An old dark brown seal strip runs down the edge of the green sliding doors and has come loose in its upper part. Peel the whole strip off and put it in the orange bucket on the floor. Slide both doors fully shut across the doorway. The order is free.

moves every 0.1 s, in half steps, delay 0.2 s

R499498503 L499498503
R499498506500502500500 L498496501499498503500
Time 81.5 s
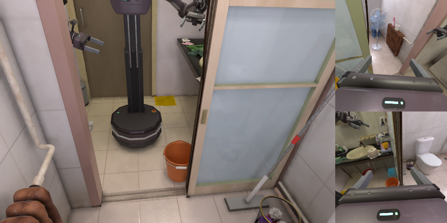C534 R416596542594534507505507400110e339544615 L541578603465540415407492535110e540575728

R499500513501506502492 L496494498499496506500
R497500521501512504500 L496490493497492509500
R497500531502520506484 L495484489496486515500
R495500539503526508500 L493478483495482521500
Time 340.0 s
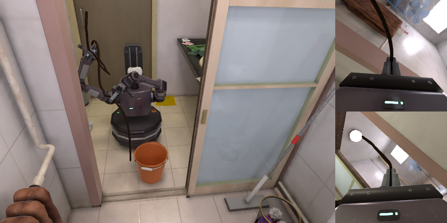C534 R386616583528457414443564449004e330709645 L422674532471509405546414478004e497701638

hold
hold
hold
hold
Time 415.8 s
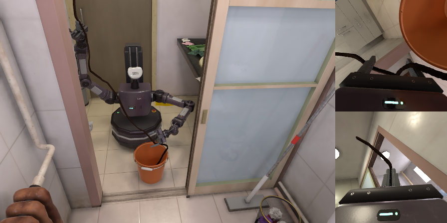C534 R372572589525423442457545422004e343698644 L476789569410537479542574448088e562760660

L494500499492504496490
L493502497488506493490
L491504497486508493490e495486489
L489504495484508491490e494486487
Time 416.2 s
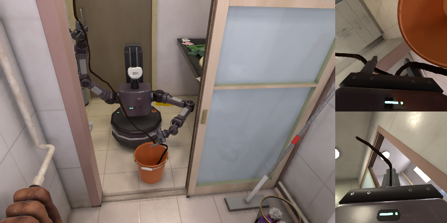C534 R372572589525423442457545422004e343698644 L475789568410539480543570443078e561759658

L489502495484508491490
L489504495484508491500
L489504495482508491500
L488504496482510491490
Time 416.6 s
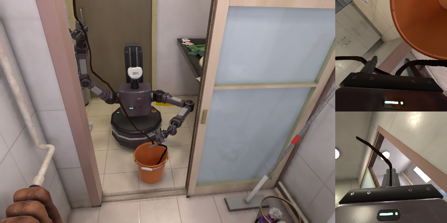C534 R372572589525423442457545422004e343698644 L473790567411542481543559432068e560757656

L488504496484510491490
L489504495484508491490
L489504495484508491500
L489504495484508491490
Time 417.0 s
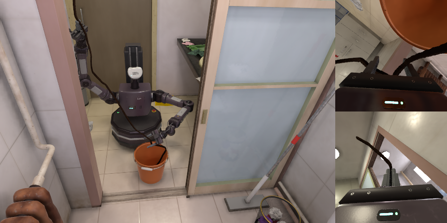C534 R372572589525423442457545422004e343698644 L471791566413546481541547422063e558756653

L489502495483508492490
L492502496484508491490
L493502497488506493490
L493500497492504496490
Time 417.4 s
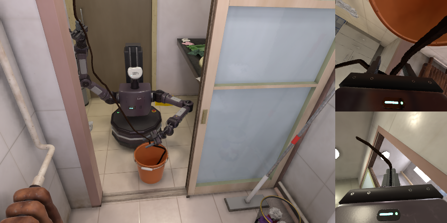C534 R372572589525423442457545422004e343698644 L468792565415549481539534414048e557754651

L497500499496502498490
L500498500497500499490
L500498500498500501490
L498498501500500500490
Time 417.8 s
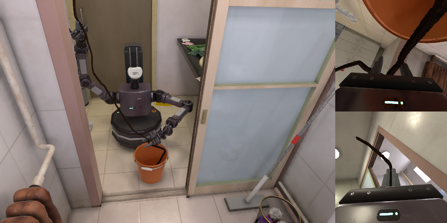C534 R372572589525423442457545422004e343698644 L468793564416550481538530412038e557754650

L499500503500500500490
L501498502500500500490
hold
L500498500500500500490
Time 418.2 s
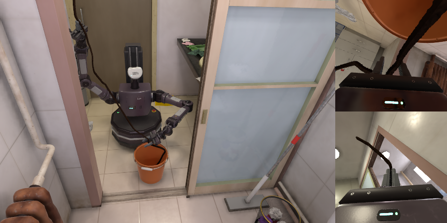C534 R372572589525423442457545422004e343698644 L468793564416550481538530412028e557754650

L498500501500500500490
L498500501500500500490
hold
L501498502500500500491
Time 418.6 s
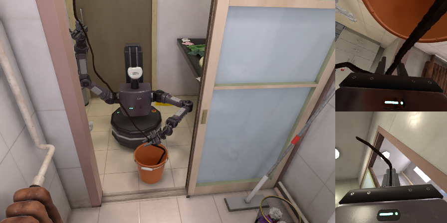C534 R372572589525423442457545422004e343698644 L467793564416550481538530412019e557754650

L501498502500500500491
L500498500500500500491
hold
L500498500500500500493
